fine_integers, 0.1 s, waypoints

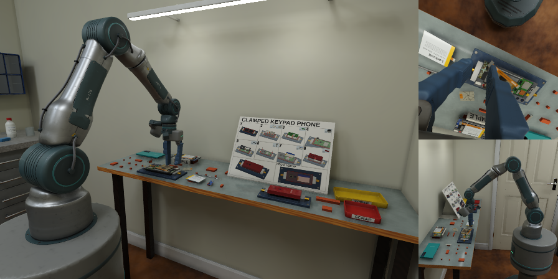R 512 -27 73, -6 -1 -100, -12 99 0, 30. Base. Camera -331 -626 405, 88 42 -22, 43 -90 1
51201,-2691,7276,1909,-30773,129,2994,0,0,0

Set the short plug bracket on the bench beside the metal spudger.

50771,-2805,7172,6741,-29583,138,2994,0,3,-2
